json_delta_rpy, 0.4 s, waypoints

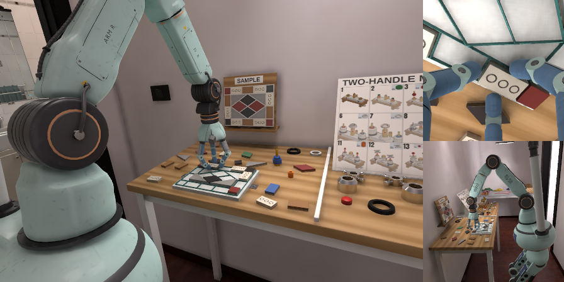R 409 -41 29, 0 0 -100, -2 100 0, 34, tips 0 -22 146, 22 14 146, -23 14 147. Base. Camera -230 -426 348, 81 49 -30, 49 -87 -11

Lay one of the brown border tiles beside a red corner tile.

{"arm": {"position": {"x": 2.9, "y": 2.0, "z": 5.6}, "rotation": {"roll": 0.0, "pitch": 0.0, "yaw": -1.0}, "grip": 0.26, "thumb": {"thumb_x": 0.0, "thumb_y": -4.3, "thumb_z": -0.1}, "index": {"index_x": 0.9, "index_y": -0.5, "index_z": 0.0}, "middle": {"middle_x": 0.0, "middle_y": 0.4, "middle_z": -0.1}}}
